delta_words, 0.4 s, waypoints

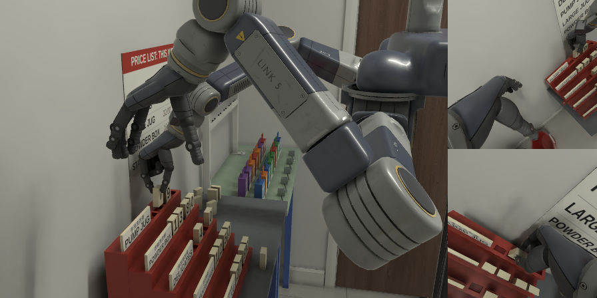R -155 391 961, 5 99 -14, -97 8 21, 2, tips 15 34 124, 16 59 126, 6 44 64, -10 42 58, -22 41 52. L -93 199 628, 0 100 0, 92 0 -39, 96, tips 15 12 123, 21 -106 124, 4 -106 125, -13 -107 122, -28 -104 102. Base. Camera 610, 0 30 96, 100 0 0

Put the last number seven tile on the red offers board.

R right 1 down 6 near 2 cw 2 close 2t500507498i501492498m500500500r500499501l501500500 L right 0 tipaway 0 B500500500
